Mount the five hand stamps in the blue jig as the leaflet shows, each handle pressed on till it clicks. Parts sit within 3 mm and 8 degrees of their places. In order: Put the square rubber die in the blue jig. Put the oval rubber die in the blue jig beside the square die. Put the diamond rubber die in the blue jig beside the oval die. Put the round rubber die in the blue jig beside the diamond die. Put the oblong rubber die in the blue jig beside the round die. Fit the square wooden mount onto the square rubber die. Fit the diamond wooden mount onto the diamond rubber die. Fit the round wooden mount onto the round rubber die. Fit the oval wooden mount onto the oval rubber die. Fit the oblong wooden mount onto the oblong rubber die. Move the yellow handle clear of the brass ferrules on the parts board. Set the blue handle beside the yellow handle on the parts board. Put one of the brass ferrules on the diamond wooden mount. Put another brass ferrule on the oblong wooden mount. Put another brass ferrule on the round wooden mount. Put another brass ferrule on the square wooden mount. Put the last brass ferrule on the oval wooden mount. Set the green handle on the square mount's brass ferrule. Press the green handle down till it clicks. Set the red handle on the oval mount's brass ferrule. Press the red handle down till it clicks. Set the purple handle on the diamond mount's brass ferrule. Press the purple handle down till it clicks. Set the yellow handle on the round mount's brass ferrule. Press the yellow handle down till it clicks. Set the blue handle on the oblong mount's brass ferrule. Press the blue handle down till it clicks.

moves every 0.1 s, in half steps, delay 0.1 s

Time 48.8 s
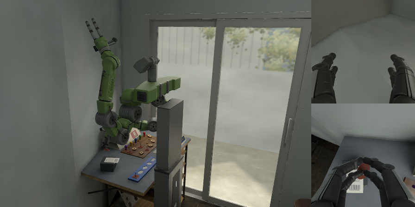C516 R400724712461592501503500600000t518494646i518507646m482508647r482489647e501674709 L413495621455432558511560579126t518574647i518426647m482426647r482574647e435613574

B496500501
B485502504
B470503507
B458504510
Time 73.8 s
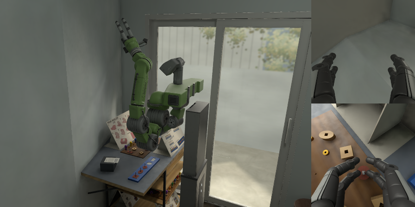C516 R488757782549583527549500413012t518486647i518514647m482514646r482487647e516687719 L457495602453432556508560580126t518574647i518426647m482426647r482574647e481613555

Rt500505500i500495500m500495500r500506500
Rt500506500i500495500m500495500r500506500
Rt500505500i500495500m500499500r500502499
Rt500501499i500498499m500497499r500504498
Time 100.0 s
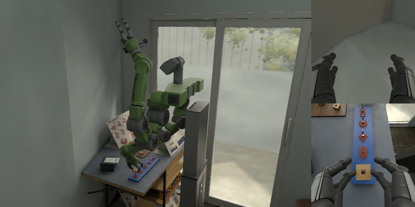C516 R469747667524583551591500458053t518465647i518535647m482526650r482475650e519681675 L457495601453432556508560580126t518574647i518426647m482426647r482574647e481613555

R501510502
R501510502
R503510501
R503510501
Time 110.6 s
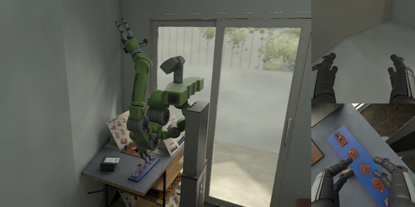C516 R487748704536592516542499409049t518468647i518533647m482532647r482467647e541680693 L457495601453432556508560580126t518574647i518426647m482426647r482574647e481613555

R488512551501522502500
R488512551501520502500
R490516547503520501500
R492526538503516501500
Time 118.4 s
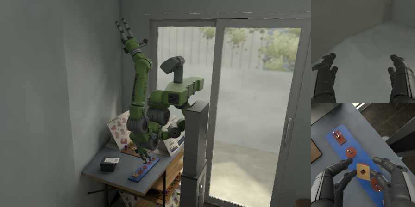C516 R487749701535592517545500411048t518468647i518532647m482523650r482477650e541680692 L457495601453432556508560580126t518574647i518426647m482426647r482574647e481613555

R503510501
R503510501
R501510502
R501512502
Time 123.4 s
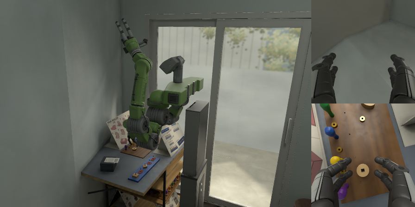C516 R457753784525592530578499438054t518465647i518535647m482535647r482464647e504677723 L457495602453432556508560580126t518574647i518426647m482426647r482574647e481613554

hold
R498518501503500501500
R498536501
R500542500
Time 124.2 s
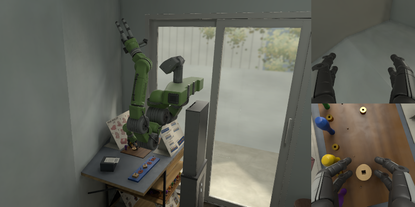C516 R457762784525592531578500438054t518465647i518535647m482535647r482464647e501676725 L457495602453432556508560580126t518574647i518426647m482426647r482574647e481613555

hold
hold
Rm500491500r500509500
Rm500490502r500510502
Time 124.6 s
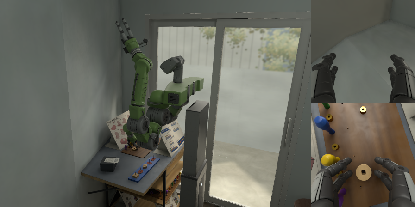C516 R457762784524592531578500438054t518465647i518535647m482535647r482465647e501677724 L457495602453432556508560580126t518574647i518426647m482426647r482574647e481613555

Rm500490502r500510502
Rm500489501r500511501
Rm500487499r500513499
R503500501m500486498r500514498
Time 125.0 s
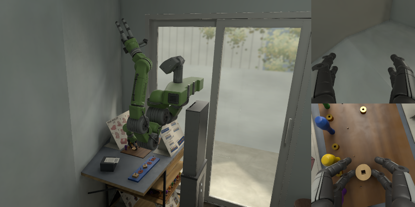C516 R456762784524592531578500438054t518465647i518535647m482527650r482473650e501677724 L457495602453432556508560580126t518574647i518426647m482426647r482574647e481613555

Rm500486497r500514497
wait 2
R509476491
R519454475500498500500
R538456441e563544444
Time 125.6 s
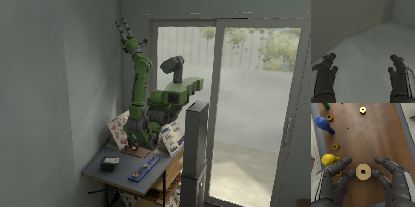C516 R457760783524592531578500438054t518465647i518535647m482527650r482474650e503677723 L457495602453432556508560580126t518574647i518426647m482426647r482574647e481613555

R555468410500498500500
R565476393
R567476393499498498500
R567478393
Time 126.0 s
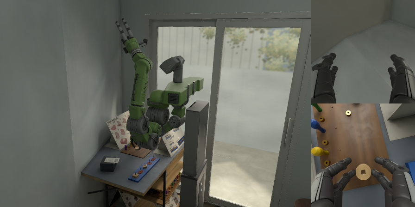C516 R466752767523592532580502440054t518465647i518535647m482527650r482474650e519687709 L457495602453432556508560580126t518574647i518426647m482426647r482574647e481613555

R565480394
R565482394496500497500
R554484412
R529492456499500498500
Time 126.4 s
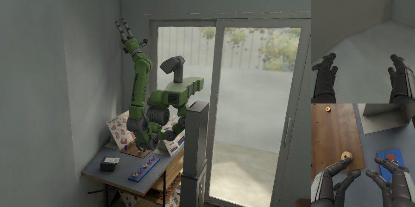C516 R480748744522592532581501441054t518465647i518535647m482513647r482487647e538689697 L457495601453432556508560580126t518574647i518426647m482426647r482574647e481613555

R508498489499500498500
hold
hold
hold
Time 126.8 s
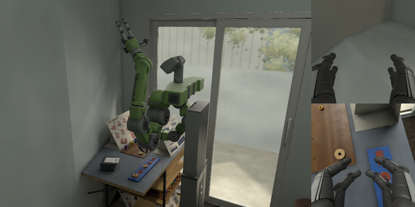C516 R484746738523592532581501441054t518465647i518535647m482513647r482487647e543689695 L458495601453432556508560580126t518574647i518426647m482426647r482574647e481613555

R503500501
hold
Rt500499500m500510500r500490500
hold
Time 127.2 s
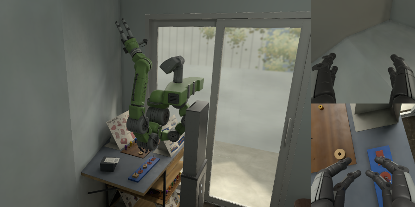C516 R483747738523592532581500441054t518465647i518535647m482513647r482487647e542689695 L457495601453432556508560580126t518574647i518426647m482426647r482574647e481613555

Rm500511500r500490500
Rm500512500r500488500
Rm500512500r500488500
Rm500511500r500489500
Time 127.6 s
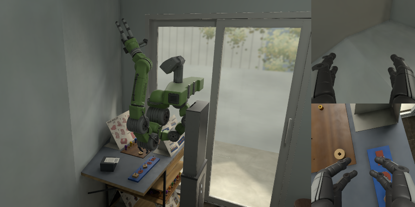C516 R483747738523592532581500441055t518464647i518535647m482525647r482475647e542689695 L457495601453432556508560580126t518574647i518426647m482426647r482574647e481613555

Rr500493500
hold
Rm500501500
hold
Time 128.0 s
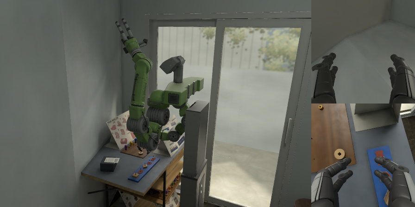C516 R483747738523592532581500441055t518464647i518535647m482536647r482465647e542689695 L457495601453432556508560580126t518574647i518426647m482426647r482574647e481613555

hold
R490506530500496500500
R479512560500494500500
R468520588498492501500
R462524602498488501500
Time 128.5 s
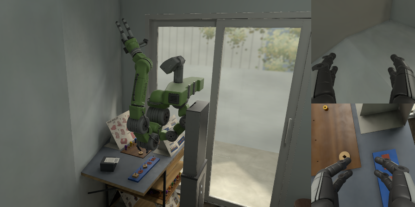C516 R480748746523592532582500443055t518464647i518535647m482536647r482464647e539689697 L458495601453432556508560580126t518574647i518426647m482426647r482574647e481613555

R465520591501488502500
R474514569503492501500
R488506538
R497500513502498504500
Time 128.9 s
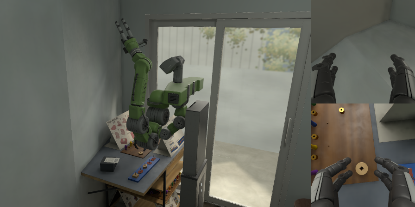C516 R473753763521592533586499449055t518464647i518535647m482536647r482464647e528689704 L457495602452432556508560580126t518574647i518426647m482426647r482574647e481613555

R504498500
hold
hold
hold
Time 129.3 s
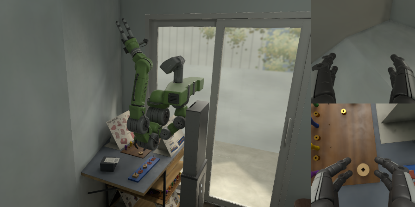C516 R473752763520592534586500449055t518464647i518535647m482536647r482464647e528689705 L458495601453432556508560580126t518574647i518426647m482426647r482574647e481613555

R501520502
R501538502
R501542502
R503538501
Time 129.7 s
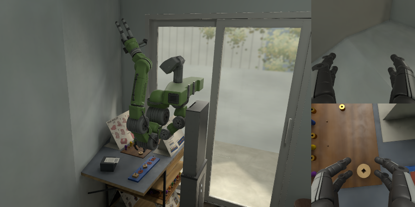C516 R473758764520592533586500449055t518464647i518535647m482536647r482464647e527690705 L457495602453432556508560580126t518574647i518426647m482426647r482574647e481613555

R502522499
hold
hold
R503500501
Rm500490500r500510500
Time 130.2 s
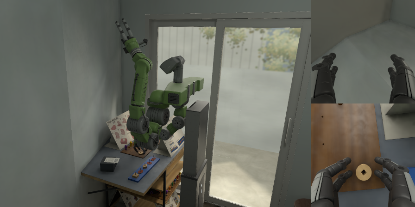C516 R473762764520592534586500449055t518464647i518535647m482536647r482464647e527691705 L457495601453432556508560580126t518574647i518426647m482426647r482574647e481613555

Rm500490502r500510502
Rm500490502r500510502
Rm500489501r500511501
Rm500487499r500513499
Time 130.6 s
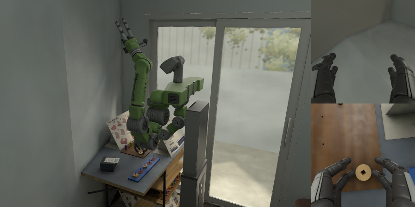C516 R473762764520592534586500449055t518464647i518535647m482528649r482473649e527691705 L457495602453432556508560580126t518574647i518426647m482426647r482574647e481613555

Rm500486498r500514498
hold
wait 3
R510474488500504500500
R517450471499512498500
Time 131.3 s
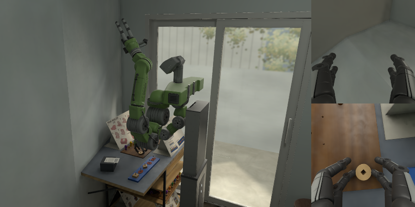C516 R473762764519592534586500449055t518464647i518535647m482527650r482474650e527691705 L457495601453432556508560580126t518574647i518426647m482426647r482574647e481613555

R534446438500528500500
R549456406500542500500
R558462388499550498500
R559466385499552498500
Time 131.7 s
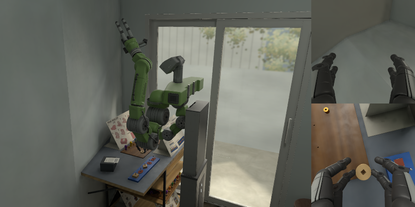C516 R479752751525592530575501434055t518464647i518535647m482527650r482474650e534689700 L457495602453432556508560580126t518574647i518426647m482426647r482574647e481613555

R557472386499552498500
R555478392496548497500
R545494411496536497500
R533510436496522497500
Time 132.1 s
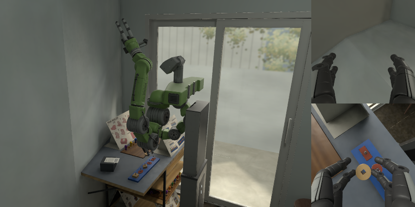C516 R491746727534592520548501412055t518464647i518535647m482527650r482474650e544684694 L457495601453432556508560580126t518574647i518426647m482426647r482574647e481613555

R519510466
R507504487497504499500
hold
R501500502
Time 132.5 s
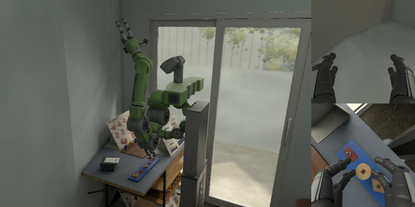C516 R496747718536592515539500408055t518464647i518535647m482527650r482474650e548682693 L457495601453432556508560580126t518574647i518426647m482426647r482574647e481613555

hold
hold
R501502502500502500500
R498504501500506500500
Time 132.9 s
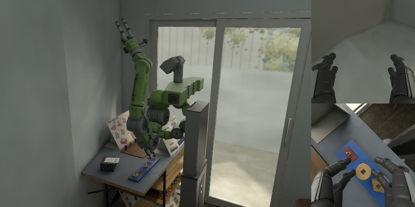C516 R496747718536592515538500408055t518464647i518535647m482527650r482474650e548682693 L457495601453432556508560580126t518574647i518426647m482426647r482574647e481613555

R500506500500506500500
R500510500
R500512500
R503510501
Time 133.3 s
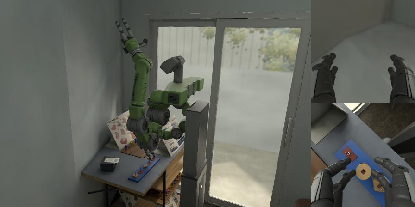C516 R495749718537592514535500406055t518464647i518535647m482527650r482474650e547682693 L457495601453432556508560580126t518574647i518426647m482426647r482574647e481613555

R503510501
R503512501
R503512501
R503512501
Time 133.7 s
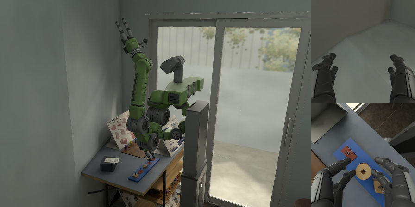C516 R495751718537592514535500406055t518464647i518535647m482527650r482474650e547683693 L457495601453432556508560580126t518574647i518426647m482426647r482574647e481613555

R501510502
R501510502
R503510501
R502512499
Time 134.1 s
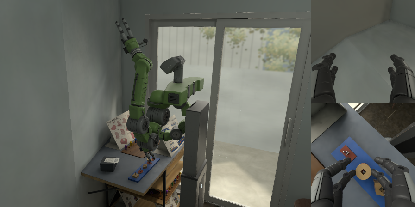C516 R495754718537592514536500407055t518464647i518535647m482527650r482474650e547684693 L457495601453432556508560580126t518574647i518426647m482426647r482574647e481613555

R503512501
R503512501
R501510502
R503512501
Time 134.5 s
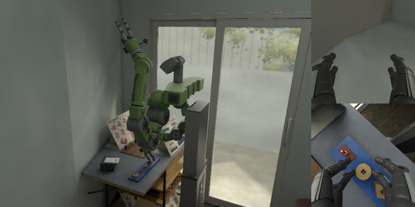C516 R495756718537592514535500407055t518464647i518535647m482527650r482474650e546685693 L457495601453432556508560580126t518574647i518426647m482426647r482574647e481613555

R501510502
R503512501
R503508501
R503504501
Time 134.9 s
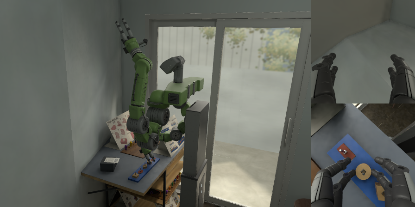C516 R495759718537592514535500406055t518464647i518535647m482527650r482474650e546686693 L457495601453432556508560580126t518574647i518426647m482426647r482574647e481613555

hold
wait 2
Rm500511500r500486500
Rm500514500
Rm500515500r500486500
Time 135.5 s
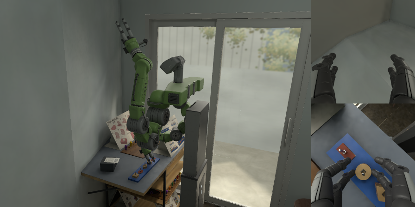C516 R495759718537592514535500407055t518464647i518535647m482530650r482470650e546686693 L457495601453432556508560580126t518574647i518426647m482426647r482574647e481613555

Rm500506499r500494499
Rm500499498r500501498
Rm500497498r500502498
Rm500497498r500503498
hold
Rm500499499r500501499
Rr500500499
hold
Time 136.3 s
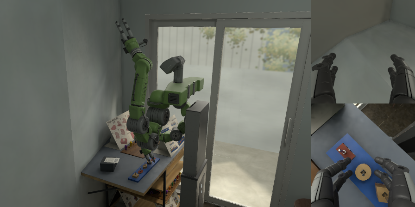C516 R496759718537592514536500407055t518464647i518535647m482536647r482464647e546686693 L457495601453432556508560580126t518574647i518426647m482426647r482574647e481613555

hold
R501468502t500502500i500498500m500498500r500502500
R499436503500504500500t500509499i500488498m500487498r500513498
R495424516500522500500t500502500i500498500m500497500r500502500
R489432532500542500500t500508498i500490498m500490498r500510498
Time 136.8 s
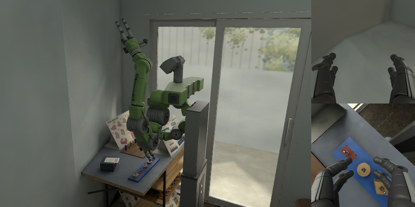C516 R495751718537592513533500406044t518469646i518530646m482529646r482470646e547684693 L457495601453432556508560580126t518574647i518426647m482426647r482574647e481613555

R484446544498556501500t500498501i500504501m500504501r500496501
R480462546498562501500t500498500m500504500
R479468548500564500500i500505501r500495501
R479468548500564500500
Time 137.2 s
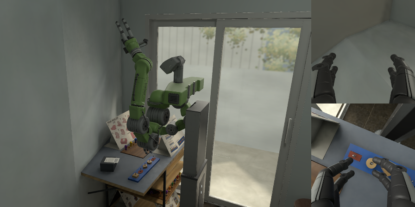C516 R491740726538592496492499400047t518468647i518531647m482531646r482469647e539676697 L457495601453432556508560580126t518574647i518426647m482426647r482574647e481613555

R479468547501564502500m500501500
R480470546501564502500
R480470546501562502500
R479468547503562501500
